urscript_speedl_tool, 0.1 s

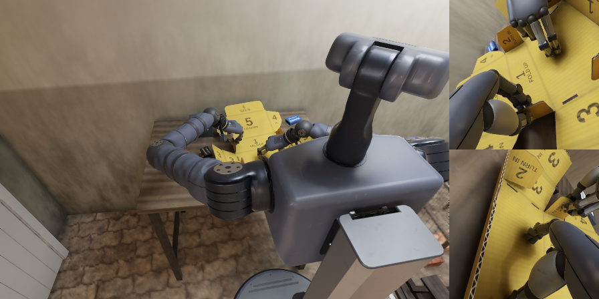R 186 858 845, -1 98 22, -100 -3 7, 92, tips 9 -7 124, 20 101 125, 6 99 125, -10 41 64, -22 40 58. L 13 809 902, -6 98 19, -95 0 -32, 0, tips 15 -40 124, 24 -52 124, 7 -53 125, -10 -41 57, -22 -41 51. Base. Camera 873, -3 69 73, 100 4 0

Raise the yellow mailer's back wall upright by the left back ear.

speedl(in_tool([0.000, 0.000, 0.000, 0.00, 0.00, 0.00]), a=5) # right
rq_move(51) # right
set_thumb([0.000, 0.000, 0.000]) # right
set_index([0.000, 0.000, 0.000]) # right
set_middle([0.000, 0.000, 0.000]) # right
set_ring([0.000, 0.000, 0.000]) # right
set_little([0.000, 0.000, 0.000]) # right
speedl(in_tool([0.072, 0.004, -0.006, 0.03, -0.37, 0.07]), a=5) # left
rq_move(255) # left
set_thumb([0.000, 0.000, 0.000]) # left
set_index([0.000, 0.000, 0.000]) # left
set_middle([0.000, 0.000, 0.000]) # left
set_ring([0.000, 0.000, 0.000]) # left
set_little([0.000, 0.000, 0.000]) # left
set_base([0.000, 0.000, 0.00])
